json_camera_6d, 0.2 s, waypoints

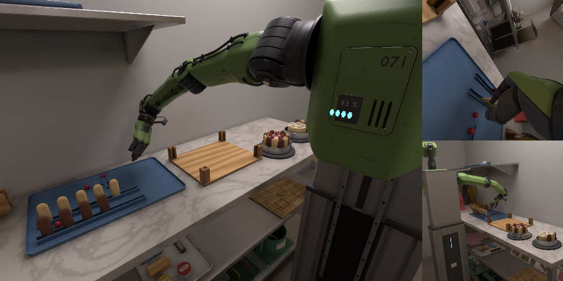R -303 63 847, -52 84 15, 34 37 -86, 6, tips 15 32 124, 15 62 125, 7 44 75, -10 40 66. Base. Camera 1323, -3 -92 -39
{"arm": {"position": [-0.303, 0.063, 0.847], "rotation": [0.780, 0.400, 0.481, 0.344, 0.368, -0.864], "gripper": 0.006, "thumb": [0.015, 0.032, 0.124], "index": [0.015, 0.062, 0.125], "middle": [0.007, 0.044, 0.075], "ring": [-0.010, 0.040, 0.066]}, "base": [0.000, 0.000, 0.000]}

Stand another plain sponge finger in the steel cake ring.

{"arm": {"position": [-0.301, 0.062, 0.849], "rotation": [0.779, 0.403, 0.480, 0.343, 0.368, -0.864], "gripper": 0.007, "thumb": [0.015, 0.031, 0.124], "index": [0.015, 0.062, 0.125], "middle": [0.006, 0.044, 0.075], "ring": [-0.010, 0.041, 0.066]}, "base": [0.020, 0.000, 0.024]}
